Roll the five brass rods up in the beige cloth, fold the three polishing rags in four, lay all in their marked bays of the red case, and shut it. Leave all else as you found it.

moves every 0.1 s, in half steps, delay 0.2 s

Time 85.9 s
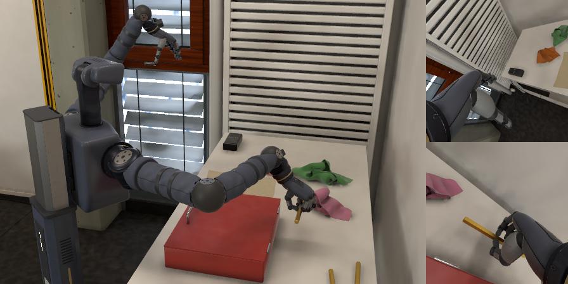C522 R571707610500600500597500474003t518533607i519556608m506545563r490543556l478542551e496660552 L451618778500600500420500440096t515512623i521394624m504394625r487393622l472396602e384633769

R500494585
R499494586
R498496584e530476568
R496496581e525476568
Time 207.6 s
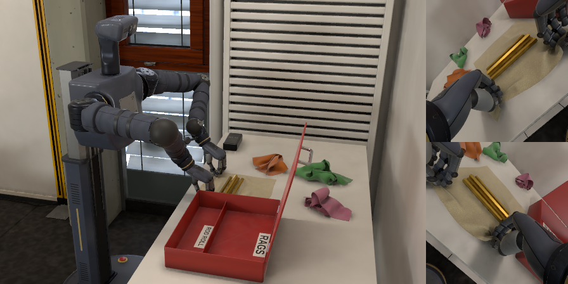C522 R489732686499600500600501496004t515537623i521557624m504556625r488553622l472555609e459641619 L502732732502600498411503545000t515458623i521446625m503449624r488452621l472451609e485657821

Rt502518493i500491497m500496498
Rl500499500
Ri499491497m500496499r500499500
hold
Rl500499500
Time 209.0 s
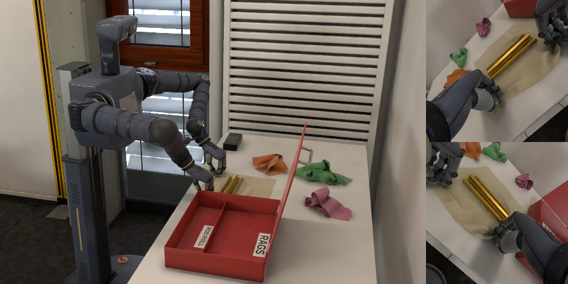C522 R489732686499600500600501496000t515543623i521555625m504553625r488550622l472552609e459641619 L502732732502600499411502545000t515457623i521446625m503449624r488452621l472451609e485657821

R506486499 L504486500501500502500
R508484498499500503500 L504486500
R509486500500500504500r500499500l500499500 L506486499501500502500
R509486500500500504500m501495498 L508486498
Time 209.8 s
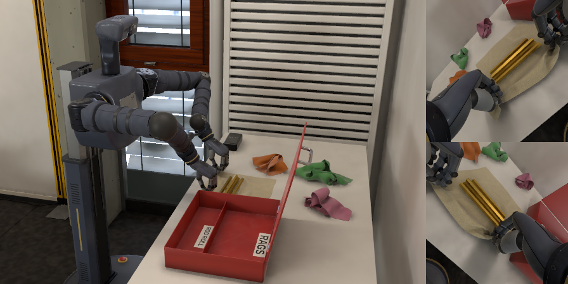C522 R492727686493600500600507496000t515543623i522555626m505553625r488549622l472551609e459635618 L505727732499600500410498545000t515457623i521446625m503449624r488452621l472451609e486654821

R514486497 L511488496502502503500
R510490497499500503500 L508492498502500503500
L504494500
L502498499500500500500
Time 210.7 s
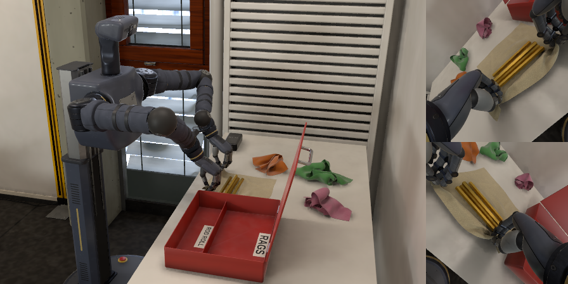C522 R495723685490599500599510496000t515543623i522555626m505553625r488549622l472551609e458632618 L508723731495600502411495545000t515457623i521446625m503449624r488452621l472451609e487652819

R521478493501500518500 L520478495507500517500
R526480492502500520500 L525480495508500518500
R527486491502500520500 L529486495510500517500
R529492490500500521500 L533492493510500517500
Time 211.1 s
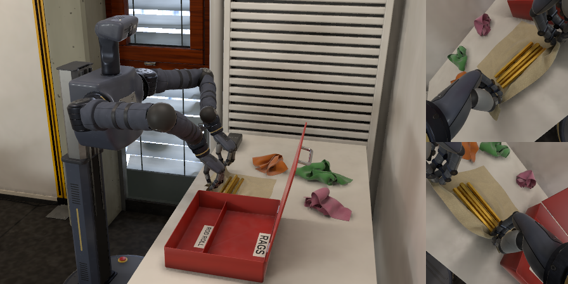C522 R498719684480598500598520496000t515543623i522555626m505553625r488549622l472551609e458628618 L511720731487599507412485544000t515457623i521446625m503449624r488452621l472451609e489649817

R533496490500500521500 L534496492509500520500
R534498492501500522500 L534498492509500520500
R533500490501500522500 L534498492511500519500
R533502490500500521500i498488495 L532500491510500517500
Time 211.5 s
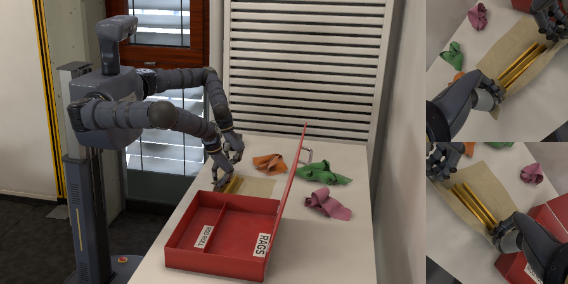C522 R504717682465594501594535496000t515544623i522555626m505553625r488549622l472551609e459627620 L517717729472595514415469542000t515457623i521446625m503449624r488452621l472451609e494646811

R530508492500500521500 L530506492508500518500
R530512492500500521500 L530512492508500518500
R528518493502500520500 L530518492510500517500
R523516496502500515500 L524516493508500514500
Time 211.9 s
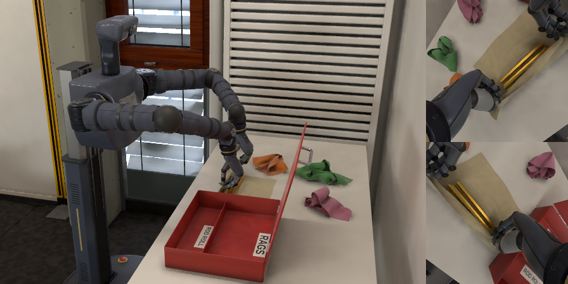C522 R511718680450586502586550496000t515544622i521555626m505553625r488549622l472551609e462633625 L524718728459589521421454540000t515457623i521446625m503449624r488452621l472451609e499646803

R516512496499500510500 L515512494505500509500
R506506499499500505500 L506506499502500503500
R500502500 Le502492496
hold
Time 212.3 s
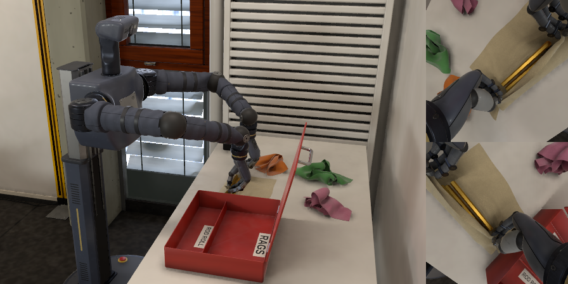C522 R516721679439579503579561496000t515544622i521555626m505553625r488549622l472551609e465640631 L529721726449582525426443537000t515457623i521447625m503449624r488452621l472451609e502648795

hold
hold
hold
hold
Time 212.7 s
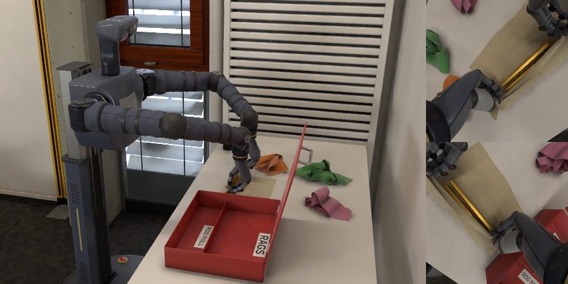C522 R516721679439579502579561496000t515544622i521555626m505553625r488549622l472551609e465640632 L529721726449582525426443537000t515457623i521447625m503449624r488452621l472451609e503647795

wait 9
R503502498503500501500 L504502500499500503500
R508504498504502502500 L511504499499500505500
R514508497506502506500 L516506496497498506500
R518510495507502505500 L520508495495498507500
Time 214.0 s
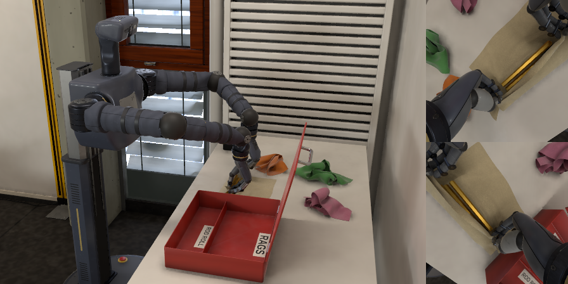C522 R516721679439579503579562497000t515544622i521555626m505553625r488549622l472551609e465641632 L529721727448582525427443537000t515457623i521447625m503449624r488452621l472451609e503647794

R518512495507502505500 L520512495496496509500i499512495
R516512496508504507500 L519514496496496509500
R515514494510504506500 L517514497495498507500
R515514494509504504500 L517514497495498507500
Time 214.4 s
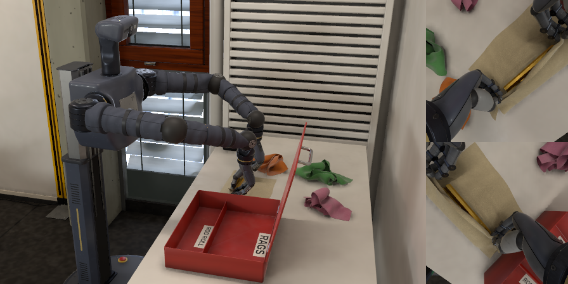C522 R519723678436576508576565499000t515544622i521555626m505553625r488549622l472551609e466645634 L533723725443579522430439537000t515457623i521447625m503449624r488452621l472451609e504650792

R514516497507502505500 L517516497496496509500
R514516497507502505500 L515516498493496508500
R511514496506504503500 L513514499495498507500
R505510497505502501500 L509510500498498504500
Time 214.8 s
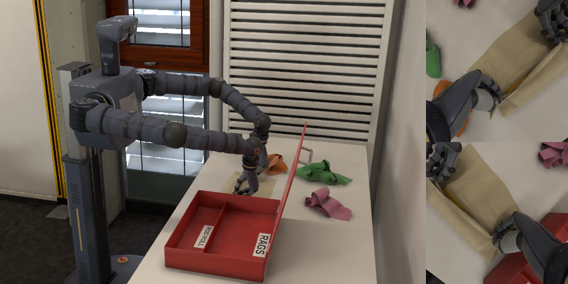C522 R522726677432572515573568501000t515544622i521555626m505553625r488549622l472551609e467651638 L536726724437576518433436538000t514457623i521447625m503449624r488452621l472451609e504653788

R501506497503500501500 L503504498
hold
L500500500500500500500
hold
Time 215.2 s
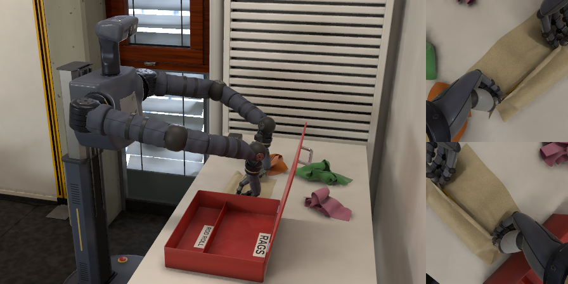C522 R524729676431570519572569503000t515544622i521555626m505553625r488549622l472551609e467654641 L538729724434574515435434538000t514457623i521447625m503449624r488452621l472451609e504655786

R502500499
hold
hold
L501500502
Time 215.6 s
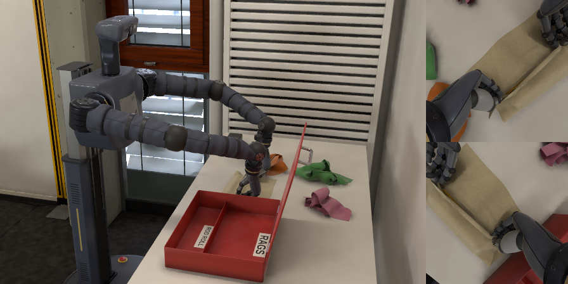C522 R524729676431570519572569503000t515544622i521555626m505553625r488549622l472551609e467654641 L538729724434574515435434538000t514457623i521447625m503449624r488452621l472451609e504655786

hold
hold
hold
L500500500
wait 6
R502500499e499512503
R504500500e499516505 L502500499
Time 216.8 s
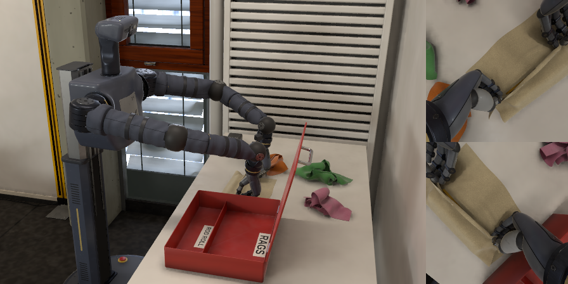C522 R524728676431570519572569503000t515544622i521555626m505553625r488549622l472551609e467654641 L538729724434574515435434538000t514457623i521447625m503449624r488452621l472451609e504655786

R506502499
R508500498 L503502501
R508500498 L503500501
R504502500
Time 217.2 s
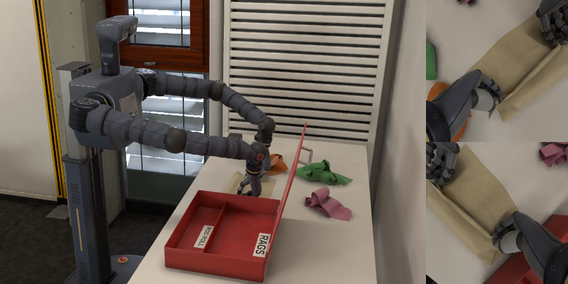C522 R525729676431570519572569503000t515544622i521555626m505553625r488549622l472551609e467656642 L538729724434574515435434538000t514457623i521447625m503449624r488452621l472451609e504655786

Re500510504
hold
hold
R502498499
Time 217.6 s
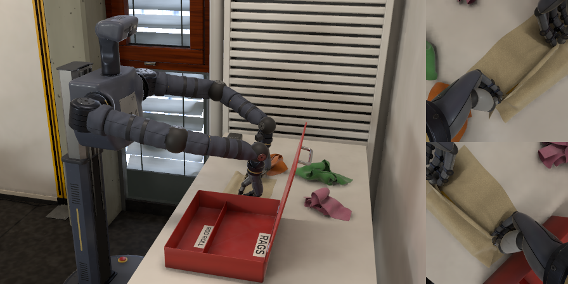C522 R526729676431570519572569503000t515544622i521555626m505553625r488549622l472551609e467658644 L538729724434574515435434538000t514457623i521447625m503449624r488452621l472451609e505655786

hold
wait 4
R502500499t503514494i499490496m500496498r500501500l500501500 L502500499t503486494i499511496m501503499r500499500l500499500
Rt502504498i500497498m500502499r499507500l499506500 L503500498t502496498i500503498m501497500r499493501l499494501
R502500499t501491501i500505499m499508500r500510500l499512500 L504500500t501508501i500493500m501490501r499486501l499488501
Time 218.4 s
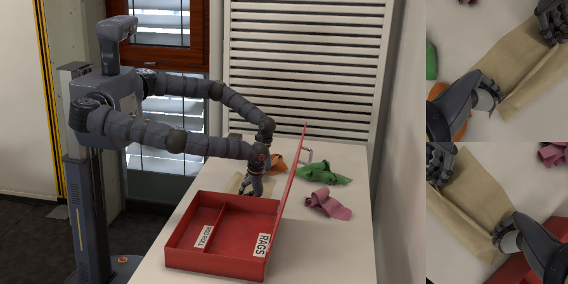C522 R526729676431570519572569503000t515544622i521555626m505553625r488549622l472551609e467658644 L538729724434574515435434538000t514457623i521447625m503449624r488452621l472451609e505655786

R504498500t500486502i500509500m500511500r500514501l500514500 L504498500t501513502i501489500m500487501r500489500l500486500
Rt500484502i500509500r500511500 Lt500514502i500489501m500489501r501492499l500491500
Rt500491502l501506500 Lm500495500r500494499l501493499
Rt500497500i500502500 Lt500503500i500498500m500499500r500495500
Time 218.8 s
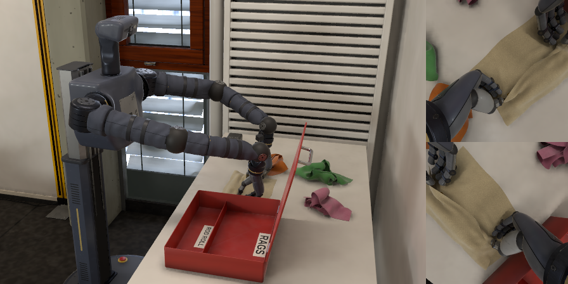C522 R527728676431570519572569503012t515535624i521561625m504562625r488561622l472563609e467658645 L539729724434574515435434538011t515465624i521439625m504438625r487440622l472438610e505655785

hold
Rt500501500i500499500m499501501 Ll500499500
hold
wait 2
R507498496 L506498499
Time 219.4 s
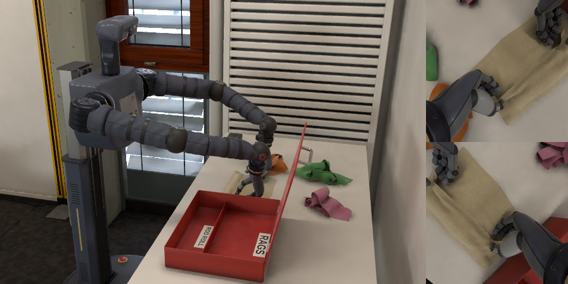C522 R527728676431570519572569503020t515529625i521564625m504564625r487565622l472567609e467658646 L539729724434574515435434538020t515471624i521436625m504436625r488435622l472433609e505655785

R515496494m500502500 L514494497
R519492496m500501500 L522490494
L525488495
Rm500499500 L517492497
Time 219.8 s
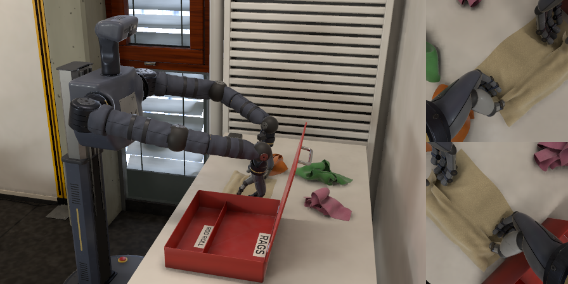C522 R529728675431570519572569503020t515529625i521564625m504565626r487565622l472567609e468658650 L541728723434574515435434538020t515471624i521436625m504436625r488435622l472433609e505655784

hold
hold
R500498500
R500498500
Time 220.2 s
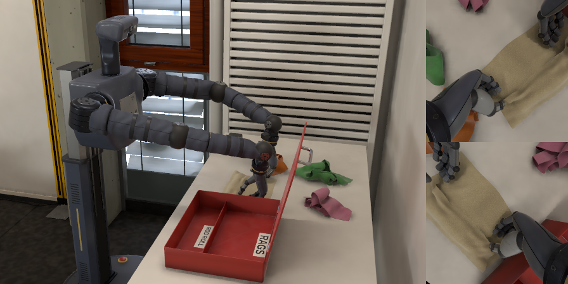C522 R530727675431570519572569503020t515529625i521564625m504564625r487565622l472567609e468658656 L544726723434574515435434538020t515471624i521436625m504436625r488435622l472433609e506655780

hold
R502498499499500498500t500492500i500508500m500508500r500508500l500508500 L500496500499500498500t500509500i500492500m500491500r500492500l500491500
R502490499498500492500t500485500i500515500m500515500r500515500l500513500 L499488498499500494500t500515500i500485500m500485500r500488500l500485500
R497478499496502484500r500512500l500513500e490480393 L499480498499500487500r500488500
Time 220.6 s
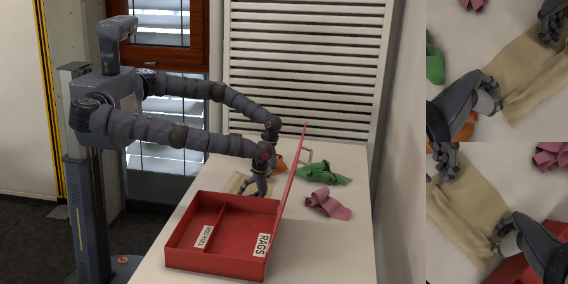C522 R530727675431570519572569503020t515529625i521564625m504564625r487565622l472567609e468658656 L544726723434574515435434539020t515471624i521435625m504436625r488435622l472433609e506655780

R496468498493502476500r500508500e481476391 L501474497497500479500r500491500
R498470501492500470500 L500476496495502475500
R499480503492500470500 L502484496495502475500r500498500
R501490502493500472500 L505492497495500475500
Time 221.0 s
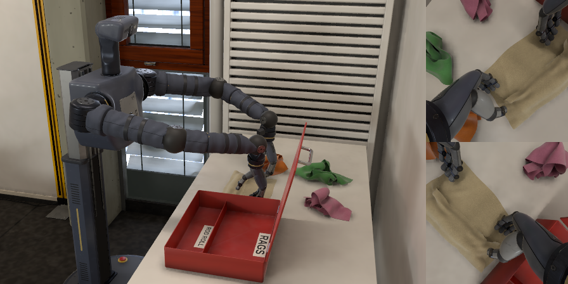C522 R530723674442580515581558499049t515515625i521579625m504579626r487579622l472581610e466654638 L545722722444582514428444540049t515485624i521421625m504421625r487421622l472419609e505652786

R504496500493500472500 L507496496494500473500e490488531
R508500498493500472500 L509498495493500472500e491490528
R511500499495500471500 L510500494492500470500e492492526
R512502498493500472500 L512504493492500470500e491500524
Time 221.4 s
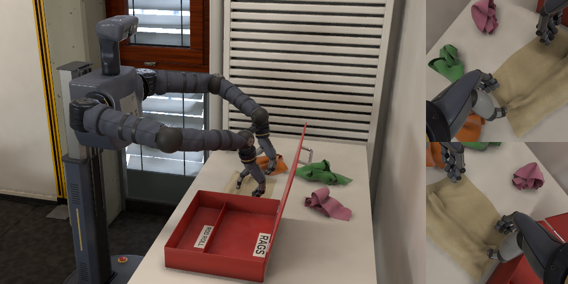C522 R532721674462592510592539496050t515514625i521579625m504579626r487580622l472581610e463649626 L547721721462592510418461542050t515486624i521421625m504421625r487420622l472418609e503649793

R515504498493500472500 L514504492493500472500
R517506497492500470500 L516508491491500473500
R519510496492500470500 L518510492490500471500
R519510496494500473500l500501500 L518510492494500473500
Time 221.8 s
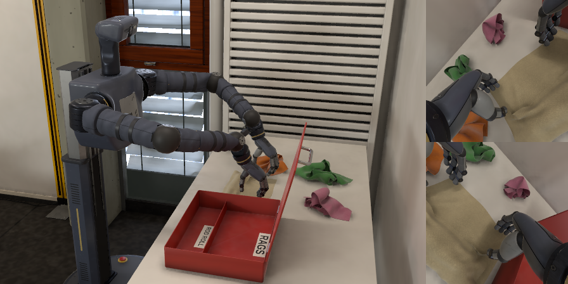C522 R536722674483598505598517495050t515514625i521579625m504579626r487580622l472581610e461648621 L551722719483598505412483544050t515486624i521421625m504421625r487420622l472418609e502649797

R514512497496500481500 L514510492495500480500
R510508497498500488500 L509508495496500489500
R504504500 L503504498
hold
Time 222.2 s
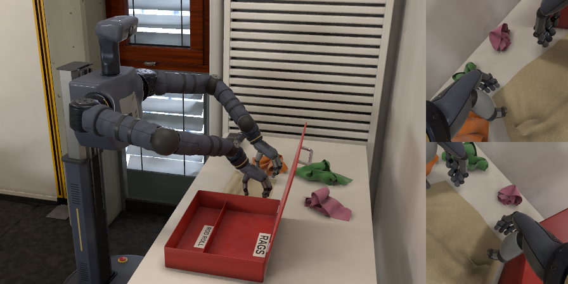C522 R540724673501600501600499495050t515514625i521579625m504579626r487580622l472582610e460649620 L555724717500600499411501545050t515486624i521421625m504421625r487420622l472418609e500652799

R500500500
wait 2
R497506499 L498506501
R494514501 L498514501
R493520504 L498520501
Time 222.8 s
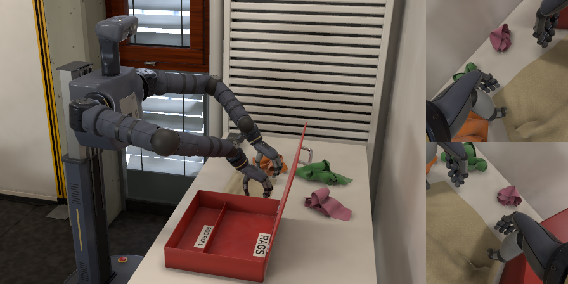C522 R541724673502600500600498495050t515514625i521579625m504579626r487580622l472582610e460650620 L555724717501600499410501544050t515486624i521421625m504421625r487420622l472418609e500653799

R493522504 L497522499
R497520502 L497522499
R498518501 L498518501
R498516501 L498514501
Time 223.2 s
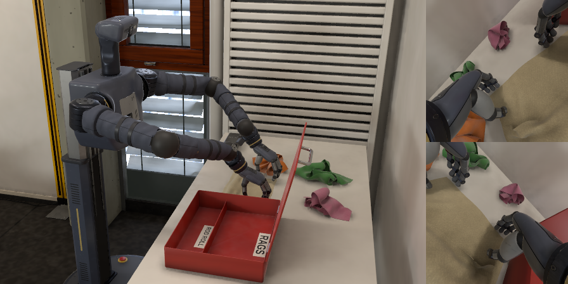C522 R539728673502600500600498495050t515514625i521579625m504579626r487580622l472582610e460652621 L555728717501600499410501544050t515486624i521421625m504421625r487420622l472418609e500655799

R500512500 L500512500
R500506500 L500508500
R499504498 L500504500
hold
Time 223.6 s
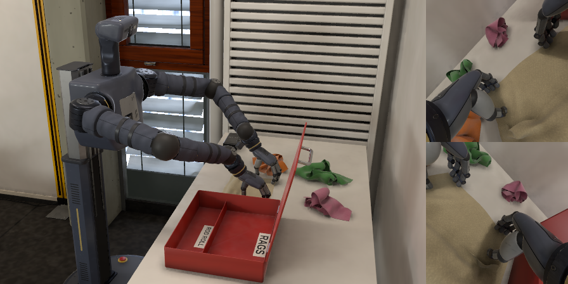C522 R539732673502600500600498495050t515514625i521579625m504579626r487580622l472582610e460654621 L555732717501600499410501544050t515486624i521421625m504421625r487420622l472418609e500657798

hold
Rt500501500m500499500r500494500l500494500 Lt500498500i500501500r500506500l500506500
Rt501509499i500496500m501497499 Lt500490499i500505499m500502499
Rt501518497i500491499m501495499 Lt501482497i500509499m500505499
Rt502523496i500488499m500494499r500497500l500497500 Lt501477496i500511499m500506499r500502500
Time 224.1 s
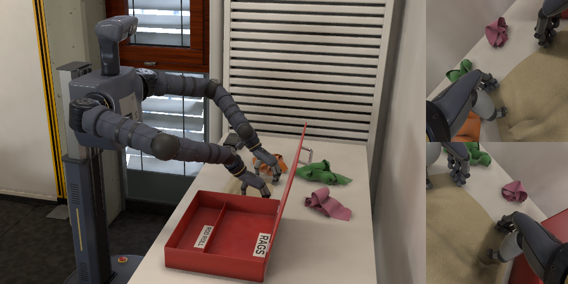C522 R539732673502600500600498495050t515515625i521579625m504579626r487579622l472581610e460654621 L555732717501600499410501544050t515486624i521421625m504421625r487421622l472419609e500657798

Rt501519496i500489499m500493499r500496500l500496500 Lt501482496i500510499m500507499r500503500l500503500
Rt499489502i500504501m500500501r500501500l500501500 Lt500491498m500506500r500505500l500505500
Rt498483503 Lt499517503i500493501m500498501r500498500l500498500
Ri500509501m500504501 Li500489502
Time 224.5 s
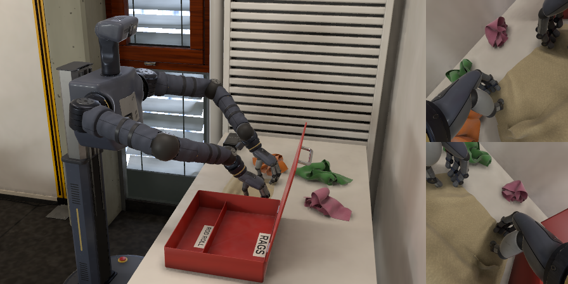C522 R539732673502600500600498495020t517535621i521568624m504573624r487573622l472575610e460654621 L555732717501600499410501544020t516465621i521432624m504427624r488427622l472425609e500657798

Rt499491501 Li500488501m500495501
Rt500494501i500501500m500501500 Li500491501m500497501
Lt500505501m500499500
Ri500499500 Lt500505502
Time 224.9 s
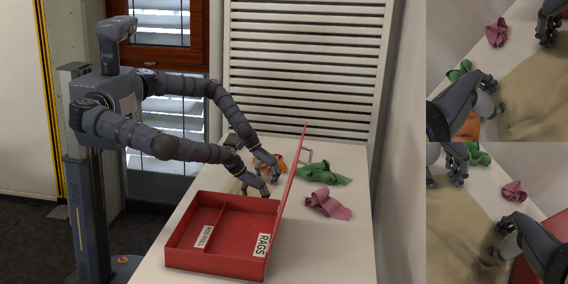C522 R539732673502600500600498495039t515521624i521575625m504575625r487575622l472577610e460654621 L554732717501600499410502544037t515477623i521426625m504426625r487425622l472423609e500657798

Lt500505501i500498500
R500504500t500497500 L501504502502500499500
Lt499504501i500504500
Rt500504500i500495500m500495500r500496500l500497500 Lt499496500i500505500m500504500r500505500l500505500
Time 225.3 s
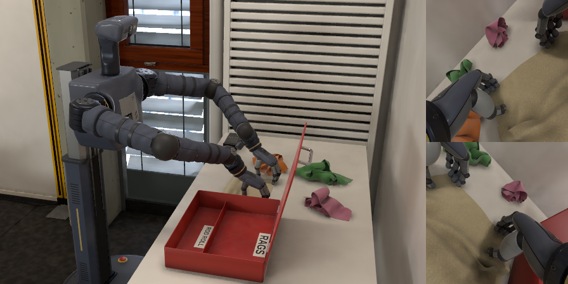C522 R539732673502600500600498495042t515518625i521575625m504575625r487575622l472577610e460654621 L555732717501600499410502544043t515480624i521420626m504425625r487425622l472423609e500657798

Li500505500
Rt500505500l500497500 Lt500495500i500506500m500504501
Rt500503500m500499500r500496500l500495500 Lt500497499i500502499m500499500r500503500l501503500
Rt501511498i500495499m500497499r500494500l500493500 Lt501488498i500506499m500502500r500503500l501503500
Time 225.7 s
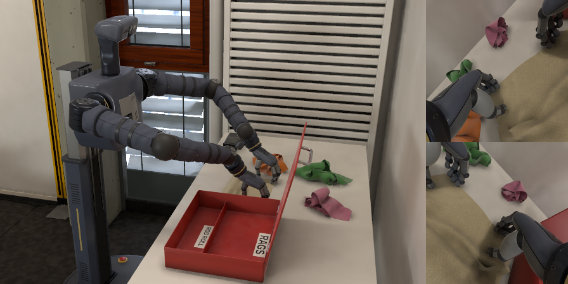C522 R539732673502600500600498495037t515519624i521571625m504572625r487572622l472575610e460654621 L554732717501600499410502545039t515480625i521425626m504428625r487428622l472426609e500657798

Rt501518496i500491498m500495499 Lt501480495i500509498m500505498r500504500l500503500
Rt502521494i500489497m500494498r500496500l500496500 Lt501478494i500511498m500507498
Rt499494502i500504501m500502501r500504500l500504500 Lt501485496r500503500l500503500
Rt499487503 Lt499514504i500495502m500497502r500496500l500497500
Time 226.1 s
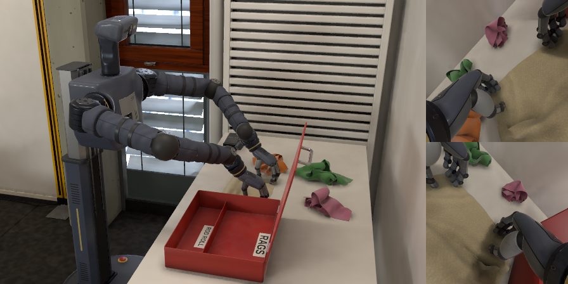C522 R539732673502600500600498495023t516529623i521566624m504568625r487566622l472568610e460654621 L554732718501600500410501545024t516470623i521431625m504430625r488432622l473430609e500657798

Rm500505502 Li500491503m500496502r500496500
Rt500492502 Lt499517504i500489503
Rt500494501m500501500 Lt499509501i500493501
L500504500t499507501i500495500
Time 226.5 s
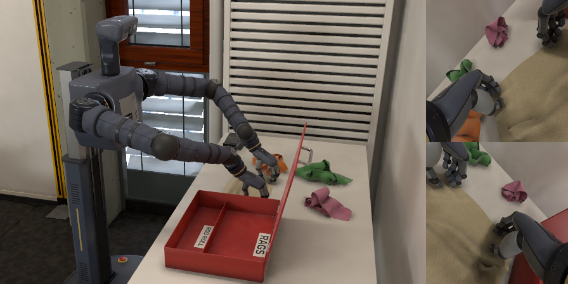C522 R539732673502600500600498495027t515527624i521569625m504569625r487570622l472572610e460654621 L555732718502600499410502545021t516468623i521433625m504432625r487431622l472429609e500657798

Lt499507501i500495500
Rt499495501 Lt499507501
Li500501500
Li500503500
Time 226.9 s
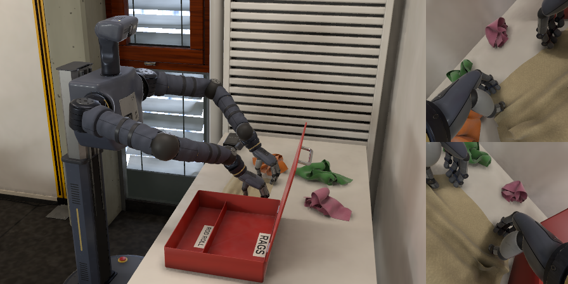C522 R539732673502600500600498495031t516524624i521570625m504570625r487570622l472572610e460654621 L555732717502600499410502545031t515474624i521427626m504430625r487430622l472428609e500657798

Li500504499
Rt499497500
hold
Rt499505500i500495500m500495500r500495500l500495500 Lt500496500i500504500m500505500r500505500l500505500
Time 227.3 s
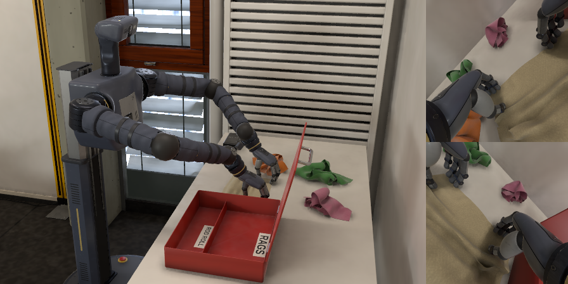C522 R539732673502600500600498495032t515523625i521570625m504570625r487570622l472572610e460654621 L555732717502600499410502545032t515477624i521429625m504430625r487430622l472428609e500657798

Lt500495500
Rm500495500
Rt500506498i500497499r500494500l500494500 Lr500505500l500505500
Rt500502500i500499500r500500499l500500499 Lt501489497i500505499m500503499r500505500l500505500
Ri500501500r500501500 Lt501481494i500509498m500505498
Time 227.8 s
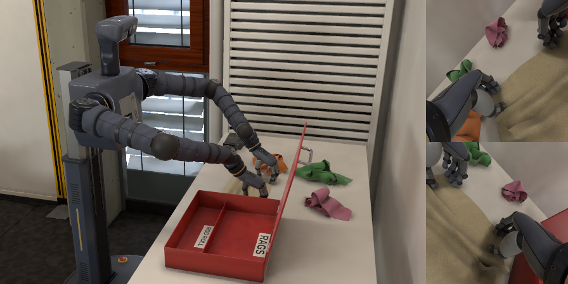C522 R539732673502600500600498495024t515527625i521565625m504566625r487566622l472567610e460654621 L554732717502600499410502545024t515474624i521433625m504435625r487434622l472432609e500657798

Rl500503500 Lt502480493i500510497m500506498
Ri500501500 Lt501488496i500506498r500502500l501502500
Lt499514505i500494503m500496502r500495500l501495500
Lt498517506i500492503m500494502r500495500
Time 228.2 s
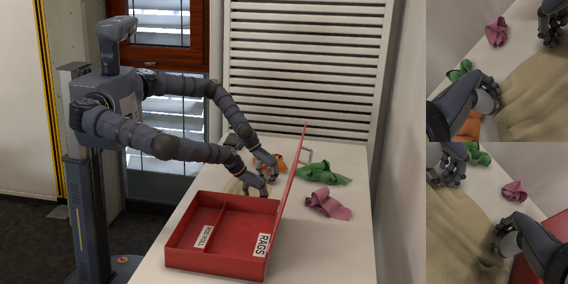C522 R539732673502600500600498495020t515529624i521565625m504565625r487565622l472567609e460654621 L554732718501600500410502544002t516457620i521441623m504440624r488439622l472437609e500657798

hold
Li500495500
Rt500499500 Lt500505501i500497500
Lt500505501
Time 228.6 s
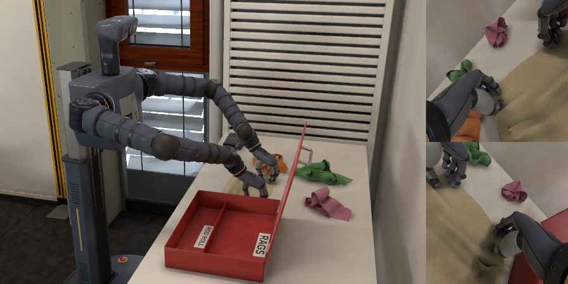C522 R539732673502600500600498495020t515530624i521565625m504565625r487565622l472568609e460654621 L555732717502600499410502545016t515467624i521437625m504436625r487435622l473433609e500657798

Lt500505501i500500501
Rt500498500 Lt500505501i500501500
Rt500494500i500504500m500504500r500504500l500504500 Lt500509501i500497500m500496500r500496500l500496500
Rt500484500i500512500m500513500r500511500l500512500 Lt500519500i500488500m500487500r500489500l500488500
Rt500477500i500516500m500516500r500515500l501513500 Lt500525499i500484500m500484500r500485500l500485500
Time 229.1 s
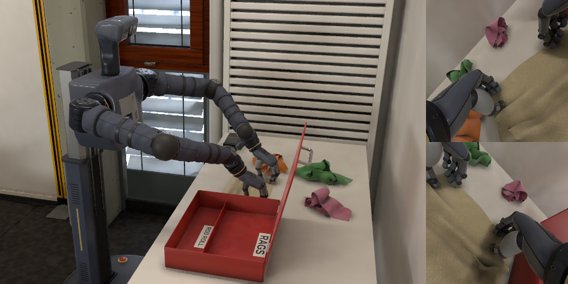C522 R539732673502600500600498495021t515529624i521565625m504565625r487566622l472568609e460654621 L555732717502600499410502545021t515470624i521435625m504435625r487435622l473432609e500657798

Rt500477499i500512500l501511500 Lt500524499i500488500r500488500
Rt499482499r500507499l500506499 Lt499517498r500493500l500494500
hold
Rt498495499 Lt497503499
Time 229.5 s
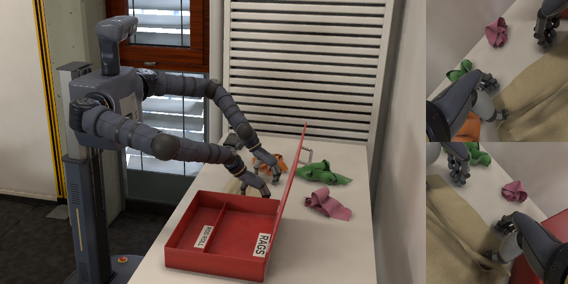C522 R539732673502600500600498495057t517508624i521580625m504580625r487580622l473582610e460654621 L555732717502600499410502545060t517494624i521420626m504419625r487420622l473417609e500657798

Rt498500500l500501500 Lt498497501
Rt499503500 Lt500490502
Rt499505501 Lt501489502
Rt499506501 Lt501496501i500501500m500501500r500502500l500503500
